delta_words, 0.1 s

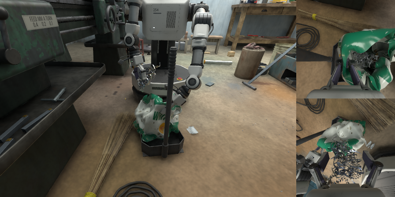R -41 339 784, 22 94 -26, -46 34 82, 91. L 84 466 642, -67 74 -8, -11 0 99, 1. Camera 733, 0 52 86, 100 0 0

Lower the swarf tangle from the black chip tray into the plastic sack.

R right 30 down 7 away 2 tipright 10 close 10 L right 0 tipaway 0 close 1
